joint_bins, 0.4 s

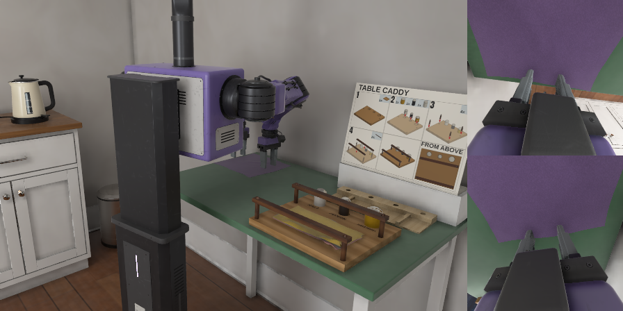R joints 91 -4 54 51 -44 -75 -6, 575 12 32, -1 0 -100, 97 -24 -1, 48. L joints 90 23 58 57 -49 -75 -53, 623 207 31, -1 0 -100, -97 24 1, 48. Torso joints 780. Base. Camera -828 -827 567, 77 56 -29, 59 -81 1

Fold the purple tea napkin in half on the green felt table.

123 124 127 119 129 128 125 129 124 126 128 121 129 129 123 129 128 128 128 128
